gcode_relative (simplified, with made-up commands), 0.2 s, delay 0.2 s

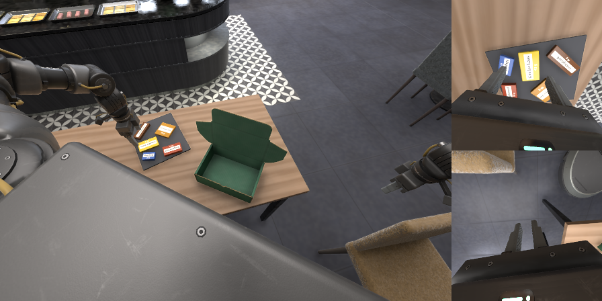R 545 -385 170, 0 0 -100, -76 65 0, 20. L 365 601 111, 0 0 -100, 83 55 0, 81. Base. Head 26 58. Camera 112 30 749, 48 23 -85, 44 -90 0

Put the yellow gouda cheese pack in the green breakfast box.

T2 G91 G1 X8.6 Y-3.1 Z-15.5 A0.0 B0.0 C6.6 S75.4
